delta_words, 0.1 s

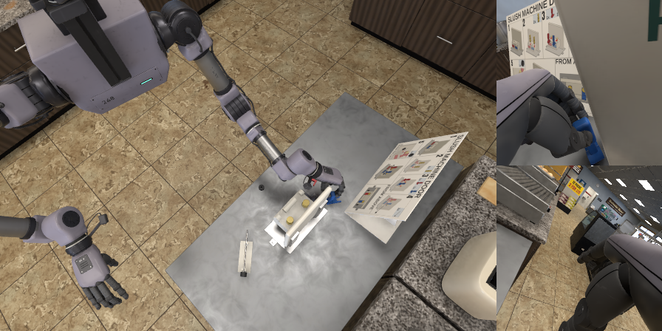R -438 845 40, 17 94 -29, 49 -34 -80, 96, tips 15 -12 123, 26 105 124, 5 106 125, -16 106 122, -40 102 103. L 254 1076 361, 17 93 -33, -99 16 -7, 12, tips 15 -32 124, 22 -60 125, 5 -58 125, -11 -40 66, -27 -38 59. Base. Camera 2010, -7 91 42, 100 7 0

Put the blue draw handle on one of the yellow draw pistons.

R right 0t500500500i500500500m500500500r500500500l500500500 L left 4 up 21 away 3 cw 1 close 12t501485495i500506498m500508497r500500497l500500497
